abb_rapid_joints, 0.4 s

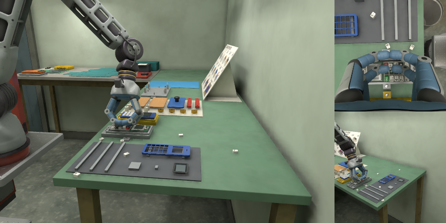R joints -19 17 121 -31 56 -140, 740 32 861, 0 -44 -90, -100 1 0, 0, tips 18 -8 130, 18 6 130, -18 10 131, -18 -10 131. Torso joints 263. Base. Camera 964 -663 1141, -11 95 -31, 99 12 0
MoveAbsJ [-18.7,17.1,120.5,-30.6,55.6,-140.4], vmax, fine, tool0;
g_MoveTo 0.0;
Set_thumb [18.4,-7.8,129.9];
Set_index [18.4,5.5,130.1];
Set_middle [-18.4,10.1,131.3];
Set_ring [-18.4,-10.4,131.4];
Set_torso [262.6];
Set_base [0.0,0.0,0.0];

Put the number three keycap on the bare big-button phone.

MoveAbsJ [-18.6,17.2,121.0,-30.8,55.2,-140.1], vmax, fine, tool0;
Set_thumb [18.4,-7.2,129.5];
Set_index [18.4,4.0,129.0];
Set_middle [-18.4,5.8,129.4];
Set_ring [-18.4,-6.3,129.4];
Set_base [0.1,0.0,0.0];
